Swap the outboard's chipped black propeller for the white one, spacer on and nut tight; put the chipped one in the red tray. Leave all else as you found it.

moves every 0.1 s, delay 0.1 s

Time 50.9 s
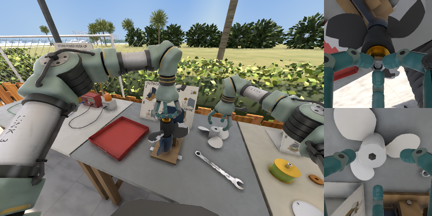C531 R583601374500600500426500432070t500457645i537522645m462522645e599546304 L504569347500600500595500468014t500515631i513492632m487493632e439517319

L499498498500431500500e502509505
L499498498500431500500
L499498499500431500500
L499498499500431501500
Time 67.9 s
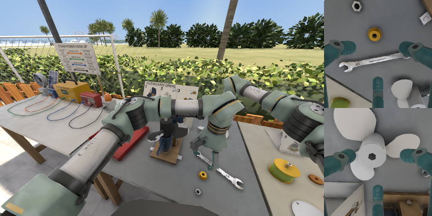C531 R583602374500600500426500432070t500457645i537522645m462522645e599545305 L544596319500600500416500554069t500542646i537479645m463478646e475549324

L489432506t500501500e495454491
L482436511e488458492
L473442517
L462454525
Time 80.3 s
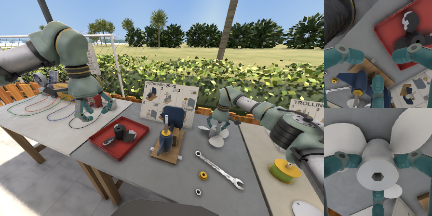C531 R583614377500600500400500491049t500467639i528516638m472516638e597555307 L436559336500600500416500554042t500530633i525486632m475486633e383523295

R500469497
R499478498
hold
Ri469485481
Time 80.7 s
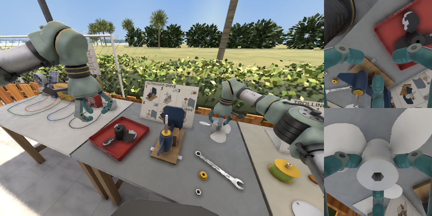C531 R583606377500600500400500491049t500467639i528516638m472516638e597550307 L436559336500600500416500554042t500530633i525486632m475486633e383523295

hold
hold
R496484496
R490470494500502500500
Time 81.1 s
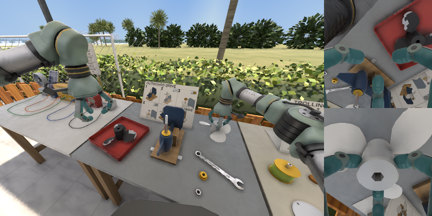C531 R583606377500600500400500491049t500467639i528516638m472516638e596549307 L436559336500600500416500554042t500530633i525486632m475486633e383523295

R484452492500503500500
R480443491500504500500
R478436490500504500500
R476434490500504500500
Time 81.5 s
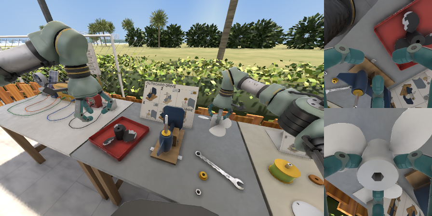C531 R577590375500600500400500495049t500467639i528516638m472516638e595542306 L436559336500600500416500554042t500530633i525486632m475486633e383523295

R476433489500504500500
R476432489500504500500
R476432489500504500500
R474434488500505500500
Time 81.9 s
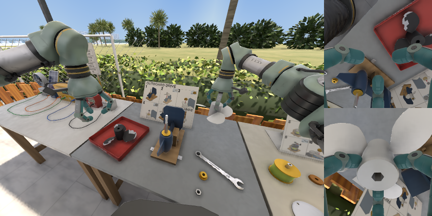C531 R569567372500600500400500500049t500467639i528516638m472516638e589527305 L436559336500600500416500554042t500530633i525486632m475486633e383523295

R466442485500506500500
R456452481500507500500
R446469477500509500500e476486499
R440483475500511500500
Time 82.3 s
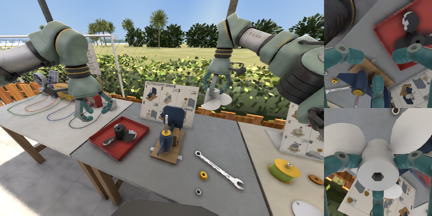C531 R556548367500600500400500508049t500467639i528516638m472516638e577514303 L436559336500600500416500554042t500530633i525486632m475486633e383523295

R437494474500512500500
R436497474500512500500
R435497473500511501500
R435497473500511501500
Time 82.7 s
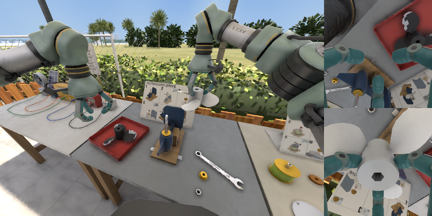C531 R533546359501600500402501522049t500467639i528516638m472516638e571513304 L436559336500600500416500554042t500530633i525486632m475486633e383523295

R437497474500511501500
R441498475500511500500
R453503480500509501500
R466508485500506501500
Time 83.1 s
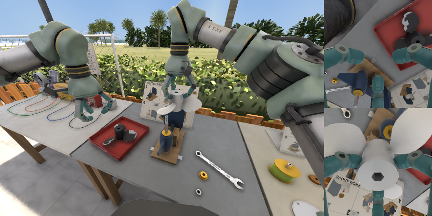C531 R511546350501600500406501535049t500467639i528516638m472516638e561513306 L436559336500600500416500554042t500530633i525486632m475486633e384523295

R483508492500503501500
R494503495
hold
hold
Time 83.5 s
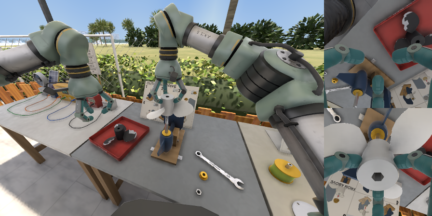C531 R504549348500600500408500539049t500467639i528516638m472516638e557515307 L436559336500600500416500554042t500530633i525486632m475486633e384523295

R501497498
R501498498
R502501498
R503504498
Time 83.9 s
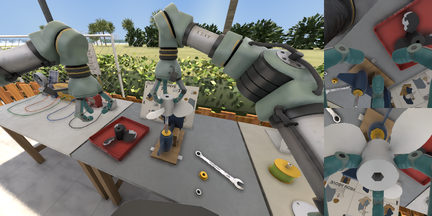C531 R504549348500600500408500538049t500467639i528516638m472516638e557515307 L436559336500600500416500554042t500530633i525486632m475486633e384523295

R503506498t500524488i468486481m530482481
R502506498
R501506498
R501507498
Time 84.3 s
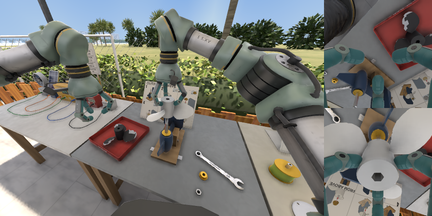C531 R505552348500600500408500539049t500467640i527517638m471516638e558517308 L436559336500600500416500554042t500530633i525486632m475486633e384523295

R501504498
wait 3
Ri470484481
hold
R502498498
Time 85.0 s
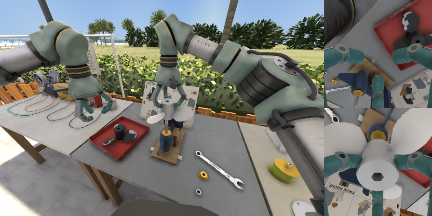C531 R505554348500600500408500538049t500467640i527517638m471516638e559519309 L436559336500600500416500554042t500530633i525486632m475486633e384523295

R503498498
hold
hold
Ri470484481m531484480
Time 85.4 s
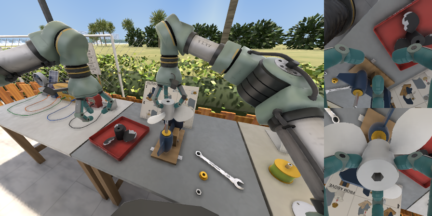C531 R505554348500600500408500538049t500467640i527517638m471516638e560519309 L436559336500600500416500554042t500530633i525486632m475486633e384523295

hold
R501499498
R501507498
R501515498
R501519499
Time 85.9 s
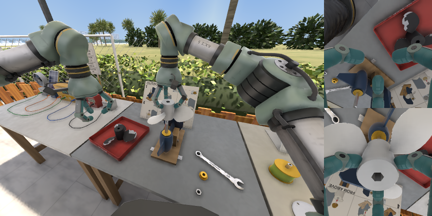C531 R505555348500600500408500539049t500467640i527517638m472516638e560520310 L436559336500600500416500554042t500530633i525486632m475486633e384523295

R500518499
R501514499
R501511498
R501506498
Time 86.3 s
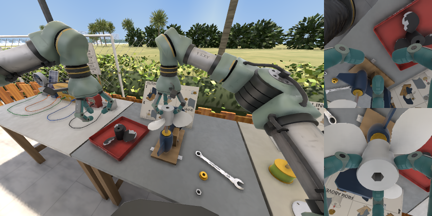C531 R505562348500600500408500538049t500467640i527517638m472517638e562525312 L436559336500600500416500554042t500530633i525486632m475486633e384523295

hold
hold
hold
R501509499
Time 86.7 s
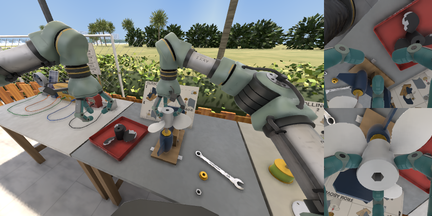C531 R505564348500600500408500538049t500467640i527517638m472517638e562527312 L436559336500600500416500554042t500530633i525486632m475486633e384523295

R501520499
R502527498e503527508
R502524499e502525507
R501519499e501519505
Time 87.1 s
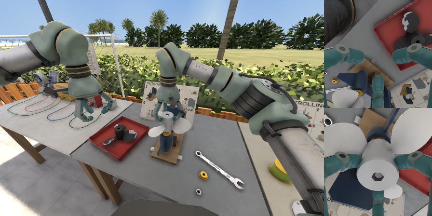C531 R505571348500600500408500538049t500468640i527517638m472517638e564532314 L436559336500600500416500554042t500530633i525486632m475486633e384523295

R501514499
R502510499
R502508499
R502505499
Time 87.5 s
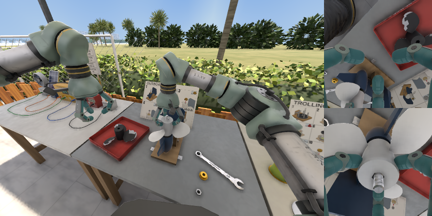C531 R505577348500600500408500538049t500468640i527517638m472517638e564538315 L436559336500600500416500554042t500530633i525486632m475486633e384523295

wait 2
R502498499
R502496499
R502495499
hold
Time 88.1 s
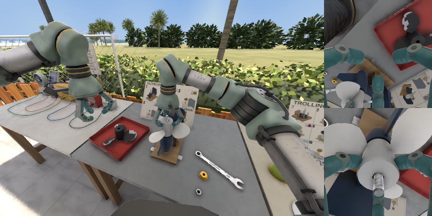C531 R505578348500600500408500538049t500468640i527517638m472517638e565539315 L436559336500600500416500554042t500530633i525486632m475486633e384523296

hold
R502498499t500516494i476487487m524486487
R502499499t500506498i491495497m509495497
Rt500499500i500500501m500500501
Rt500499502i501501503m499501503
Rt500497504i501501505m498501505
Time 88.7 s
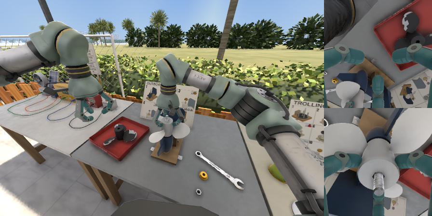C531 R505578348500600500408500538052t500466640i529518639m471518639e565539315 L436559336500600500416500554042t500530633i525486632m475486633e384523295

Rt500496505i502501506m497501506
Rt500493505i505502506m494502506
Rt500494502i507503505m495502502
Ri504501501
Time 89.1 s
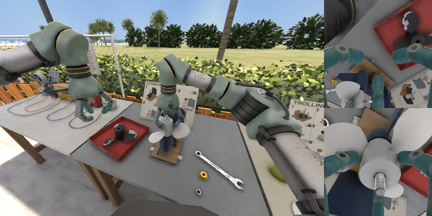C531 R505578348500600500408500539063t500460646i534520646m466520646e565539315 L436559336500600500416500554042t500530633i525486632m475486633e384523295

R500497498t500498499i502500499m498501499
R501486498
R502472498t500502496i499499496m501499496 L503498499
R507457497t500507493i491495487m509494487 L513499497
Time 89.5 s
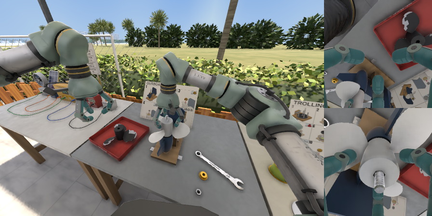C531 R505576348500600500408500539068t500458645i537521646m464521645e564538315 L436559336500600500416500554042t500530633i525486632m475486633e384523295

R514450495t500510489i490495487 L526500494
R532459490t500512493i493496498m507496498 L542501491
R549474485t500498500i500500498m500500498 L554501490
R562489482t500498500i499500498m501500498 L563502489
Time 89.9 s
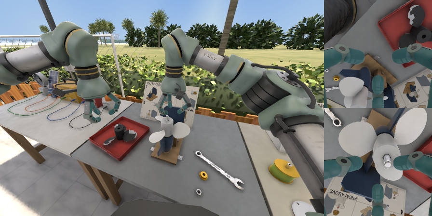C531 R512561346500600501408500539046t500470635i528516637m473516636e567526312 L446560334500600500416500554042t500530633i525486632m475486633e388523299

R566496481t500497498i500500495 L568503489
R566499481t500504495i501500499m499501500 L568503488
R565499481t500510495i489494494m511494494 L568503488
R565499481t500502498i499500500m500500499 L567503487
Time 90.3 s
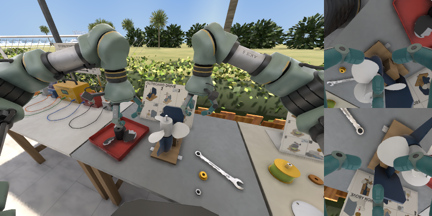C531 R534559340499600501408499539047t500468634i527516633m473516633e587525305 L468561331499600500416499554042t500530633i525486632m475486633e402522310

R565498481t500499500i501501500m499501500 L568503487
R565499481 L569503487
R565499480e545505465 L569503487
R565499481 L568503487
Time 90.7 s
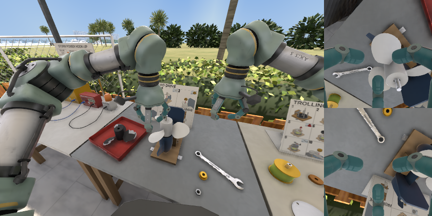C531 R557559333499600501408499538045t500469633i526515632m474515632e606526294 L493562327499600500416499554042t500530633i525486632m475486633e423522319

R564499481 L567503488
R564498481 L567502488
R563498481 L566503488
R563498481 L564510488
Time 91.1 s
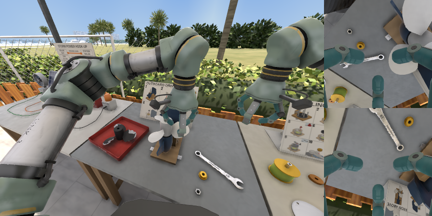C531 R580559327499600501408499538046t500469633i527516633m474516633e621527279 L517563323499600500416499554042t500530633i525486632m475486633e446521322

R563499482 L560520489e559517497
R559499482 L550535491e549530501
R554498484 L538549493
R545498486 L524559495
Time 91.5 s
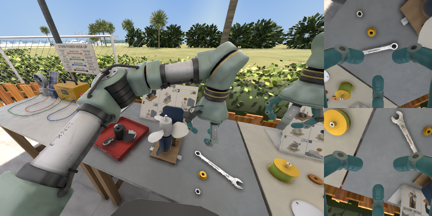C531 R602559321499600501408499538046t500469633i527516633m474516633e630528265 L538572319499600500416499554042t500529633i525486632m475486633e467526321

R535498489 L514565496
R521498493 L509566497
R509498496 L507567497
L507564498
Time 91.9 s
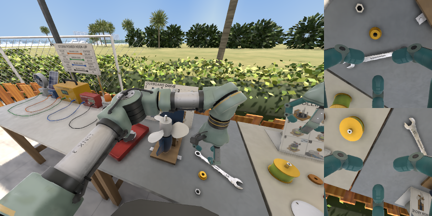C531 R614559318499600500408499538046t500469633i527516633m474516633e634529256 L544596318500600500416500554042t500529633i525486632m475486633e473542323

L506561498
L505553498
L504543497
L502526498
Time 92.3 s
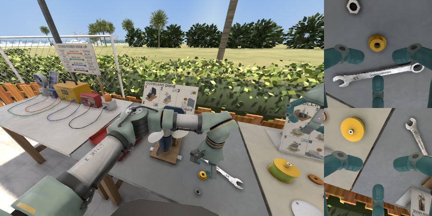C531 R615559317500600500408500538046t500469633i527516633m474516633e634529256 L546617318500600500416500554042t500529633i525486632m475486633e476558324

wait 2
L499499499
R499499499
L499499499
hold
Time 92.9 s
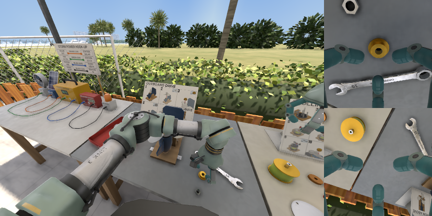C531 R615559317500600500408500538046t500469633i527516633m474516633e634529256 L547622318500600500416500554042t500529633i525486632m475486633e476563324

R498498499 L498499500
R497498500 L497499500
hold
hold
hold
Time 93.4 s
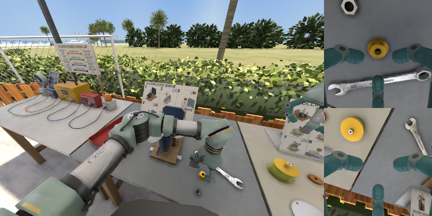C531 R614559318500600500408500538046t500469633i527516633m474516633e634529256 L546622318500600500416500554042t500529633i525486632m475486633e476563324

hold
L499506499
L499513498
L499518498
L499517499
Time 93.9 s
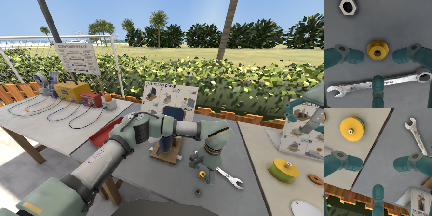C531 R614559318500600500408500538046t500469633i527516633m474516633e634529256 L546624318500600500416500554042t500529633i525486632m475486633e476564324

L499515499
L499513499
L498508499
L499504499
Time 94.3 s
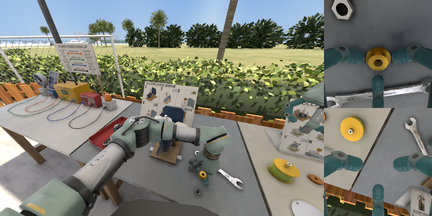C531 R614559318500600500408500538046t500469633i527516633m474516633e634529256 L546630318500600500416500554042t500529633i525486632m475486633e476568323

hold
L499499499t500493499i497502500m504502500
Lt500486499i490506500m510506500
Lt500488500i490506500m510506500
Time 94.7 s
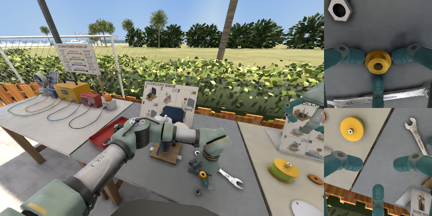C531 R614559318500600500408500538046t500469633i527516633m474516633e634529256 L546632318500600500416500554040t500528633i525486632m476486633e476569323

Lt500501499i499500499m501501499
Lt500502498i499500497m502501497
Lt500499497i497502496m504502495
Lt500495498i494503497m506503496
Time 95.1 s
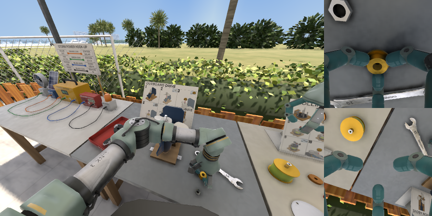C531 R614559318500600500408500538046t500469633i527516633m474516633e634529256 L546632318500600500416500554027t500522632i519489632m481489632e476569323

Li494503498m506503498
Li495503498m505503498
Lt500496499i495503498m505503498
hold
Lt500496498i494503497
L499499499t500495498i493504497m506504497
L499495499
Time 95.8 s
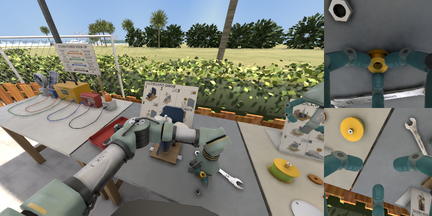C531 R614559318500600500408500538046t500469633i527516633m474516633e634529256 L546631318500600500416500554022t500519631i517490631m484491631e476569323

L499491499
L499486500m507504496
L499483499
L499480499
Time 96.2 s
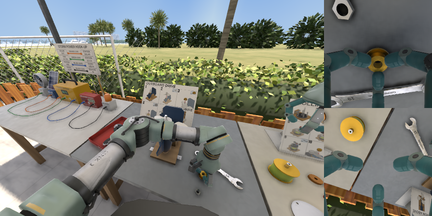C531 R614559318500600500408500538046t500469633i527516633m474516633e634529256 L546629318500600500416500554021t500519632i516491631m484491631e476568323

L499480499
L499485499
hold
hold
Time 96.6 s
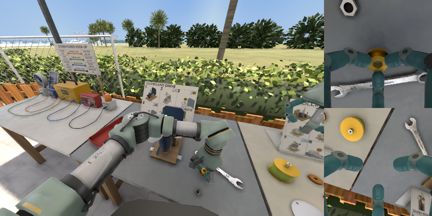C531 R614559318500600500408500538046t500469633i527516633m474516633e634529256 L546623318500600500416500554021t500519632i516491631m484491631e476563324

hold
L498484500
L497469501
L495450503
L494441503e497464500
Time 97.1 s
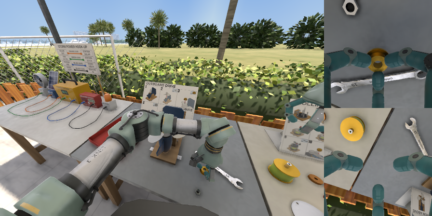C531 R614559318500600500408500538046t500469633i527516633m474516633e634529256 L546619318500600500416500554021t500519632i517491631m484491631e476560324

L493433503
L493431503
L492429504
L491429505
